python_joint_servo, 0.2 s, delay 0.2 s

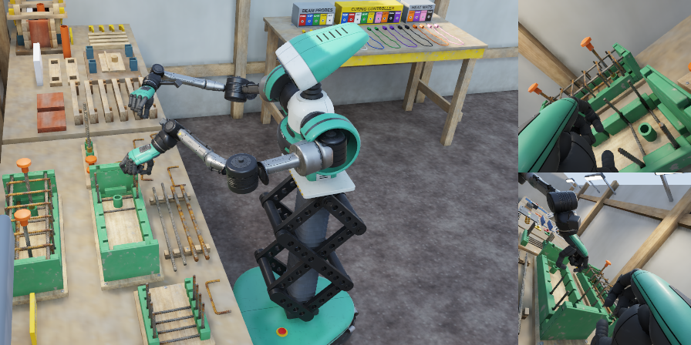R joints 48 54 -23 72 122 -72 -68, 578 -302 241, 26 51 -82, 37 73 57, 9, tips 18 30 106, 18 64 108, 6 43 74, -10 40 66, -21 39 60. L joints 87 13 -86 80 35 -75 77, 623 -39 168, 18 0 -98, -98 -7 -18, 15, tips 17 -25 106, 17 -68 108, 7 -43 74, -10 -40 66, -21 -39 60. Torso joints 269. Base. Camera 696 1618 1284, -25 -80 -55, -97 25 7
right.servo_j([0.846, 0.941, -0.393, 1.264, 2.125, -1.256, -1.179])
right.gripper.move(0.009)
right.move_thumb(0.018, 0.030, 0.106)
right.move_index(0.018, 0.064, 0.108)
right.move_middle(0.006, 0.043, 0.074)
right.move_ring(-0.010, 0.040, 0.066)
right.move_little(-0.021, 0.039, 0.060)
left.servo_j([1.514, 0.228, -1.508, 1.393, 0.619, -1.315, 1.348])
left.gripper.move(0.015)
left.move_thumb(0.017, -0.025, 0.106)
left.move_index(0.017, -0.068, 0.108)
left.move_middle(0.007, -0.043, 0.074)
left.move_ring(-0.010, -0.040, 0.066)
left.move_little(-0.021, -0.039, 0.060)
torso.move(0.269)
base.move(0.000, 0.000, 0.000)

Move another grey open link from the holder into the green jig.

right.servo_j([0.846, 0.943, -0.392, 1.267, 2.126, -1.256, -1.176])
right.move_index(0.018, 0.064, 0.107)
left.servo_j([1.519, 0.491, -1.487, 1.654, 0.651, -1.333, 1.321])
left.move_index(0.018, -0.068, 0.108)
left.move_middle(0.007, -0.043, 0.073)
left.move_little(-0.021, -0.038, 0.059)
torso.move(0.267)
